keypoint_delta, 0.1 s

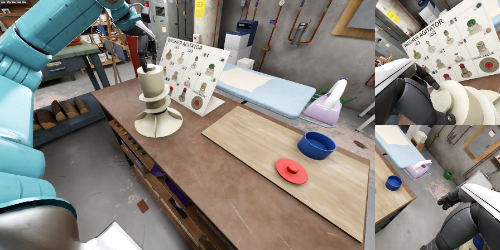R 465 7 -44, 0 100 0, 54 0 84, 96, tips 15 -12 123, 21 106 124, 4 106 125. L -131 171 504, 0 100 0, -23 0 -97, 34, tips 15 -13 124, 15 -82 125, 6 -43 71. Base. Head 33 42. Camera 428, 0 67 74, 100 0 0

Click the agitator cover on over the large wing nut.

R500500500 L500484500499500496501500504t500499500i500498500m500499503 B500500500 E499500
